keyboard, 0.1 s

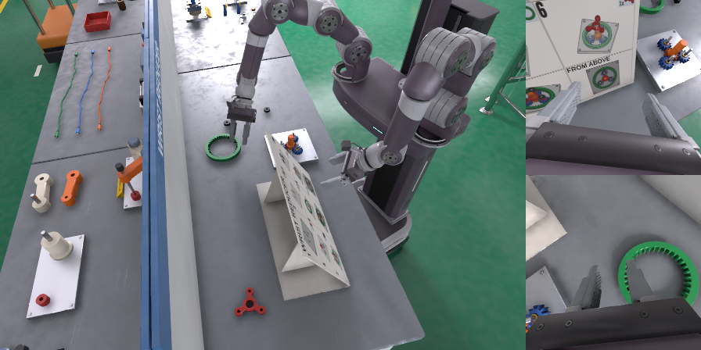R -130 906 906, -18 75 -63, -96 0 28, 40. L 177 862 704, -66 71 25, 34 -1 94, 94. Base. Camera 974, -3 77 63, 100 4 0

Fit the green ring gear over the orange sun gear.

R> f1
